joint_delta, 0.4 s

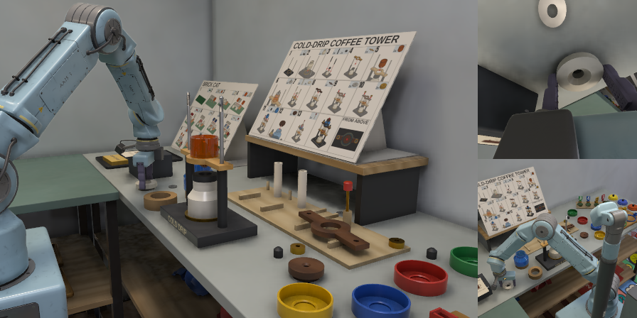R joints -31 43 13 96 -26 50 71, 478 350 821, 0 0 -100, -56 -83 0, 60. Torso joints 440. Camera 115 -840 1146, 48 85 -21, 87 -49 0

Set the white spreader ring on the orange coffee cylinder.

R500496500499500505498492
